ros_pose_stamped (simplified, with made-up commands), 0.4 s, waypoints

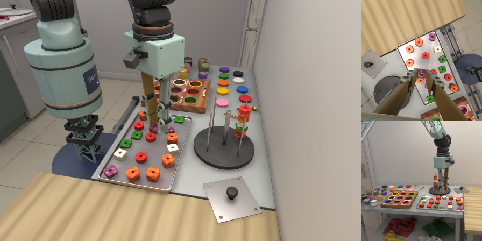R 614 -477 976, -1 0 -100, -83 56 0, 29. Camera 768 -981 1365, -14 79 -59, 98 18 1
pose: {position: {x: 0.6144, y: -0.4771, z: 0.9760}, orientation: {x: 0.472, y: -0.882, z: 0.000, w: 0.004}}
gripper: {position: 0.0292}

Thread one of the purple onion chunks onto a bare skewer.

pose: {position: {x: 0.6821, y: -0.4756, z: 1.0266}, orientation: {x: 0.330, y: -0.944, z: -0.001, w: 0.002}}
gripper: {position: 0.0258}
